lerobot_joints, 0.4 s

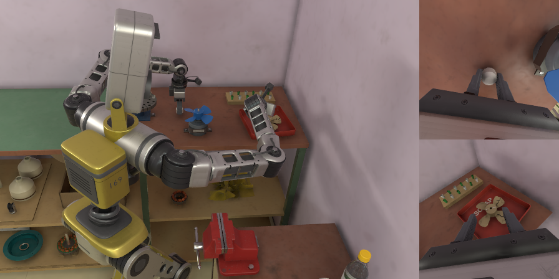R joints 78 33 -76 82 -136 51 45, 680 -128 124, 80 20 -57, 24 -97 0, 58. L joints 98 35 -109 73 -79 78 -12, 545 226 31, 0 0 -100, -74 -68 0, 31. Torso joints 364. Base. Camera -559 -780 1006, 64 48 -61, 63 -78 5
{"right_j1.pos": 77.9, "right_j2.pos": 32.8, "right_j3.pos": -76.0, "right_j4.pos": 82.0, "right_j5.pos": -136.4, "right_j6.pos": 51.5, "right_j7.pos": 44.6, "right_grip.pos": 53, "left_j1.pos": 97.9, "left_j2.pos": 34.6, "left_j3.pos": -109.3, "left_j4.pos": 72.6, "left_j5.pos": -78.9, "left_j6.pos": 77.9, "left_j7.pos": -11.7, "left_grip.pos": 28, "t1.pos": 364.3, "forward.pos": 0.0, "left.pos": 0.0, "turn_left.pos": 0.0}

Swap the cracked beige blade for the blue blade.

{"right_j1.pos": 78.0, "right_j2.pos": 32.9, "right_j3.pos": -76.0, "right_j4.pos": 82.1, "right_j5.pos": -136.3, "right_j6.pos": 51.5, "right_j7.pos": 44.6, "right_grip.pos": 53, "left_j1.pos": 106.8, "left_j2.pos": 32.5, "left_j3.pos": -109.8, "left_j4.pos": 74.9, "left_j5.pos": -73.3, "left_j6.pos": 83.6, "left_j7.pos": 7.7, "left_grip.pos": 1, "t1.pos": 363.6, "forward.pos": 0.0, "left.pos": 0.0, "turn_left.pos": 0.0}
